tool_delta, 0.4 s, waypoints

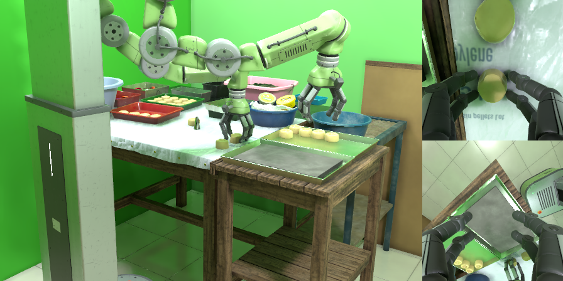R 317 335 1403, -4 99 13, -96 0 -27, 62, tips 18 -39 147, 18 39 146, -18 39 146, -18 -39 146. L 97 511 1778, 0 100 0, -81 0 59, 47, tips 18 32 146, 18 -31 146, -18 -31 146, -18 31 147. Base. Camera 530, 0 28 96, 100 -1 0

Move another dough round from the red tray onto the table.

R500500500500500500501t500500500i500500500m500500500r500500500 L501507475500500500501t500499500i500500500m500500500r500500500 B500500500
